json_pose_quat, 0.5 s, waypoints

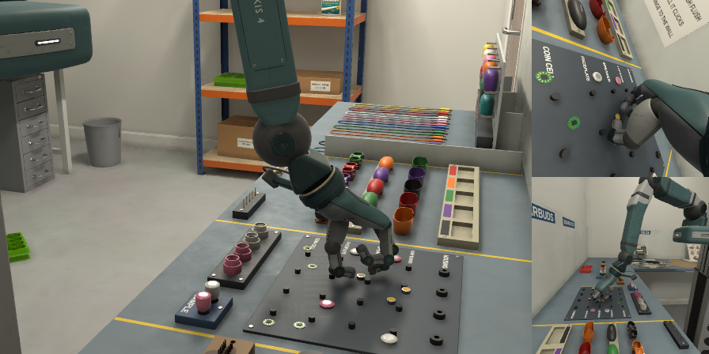R 496 339 805, 17 -13 -98, 60 80 0, 9, tips 17 30 107, 18 64 107, 7 44 74. Camera 861 -394 1227, -56 77 -32, 81 59 1
{"arm": {"position": [0.496, 0.339, 0.805], "rotation": [0.099, 0.316, 0.943, -0.033], "gripper": 0.009, "thumb": [0.017, 0.030, 0.107], "index": [0.018, 0.064, 0.107], "middle": [0.007, 0.044, 0.074]}}

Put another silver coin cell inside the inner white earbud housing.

{"arm": {"position": [0.496, 0.339, 0.804], "rotation": [0.100, 0.315, 0.943, -0.033], "gripper": 0.002, "thumb": [0.017, 0.035, 0.106], "index": [0.018, 0.059, 0.107], "middle": [0.007, 0.044, 0.073]}}
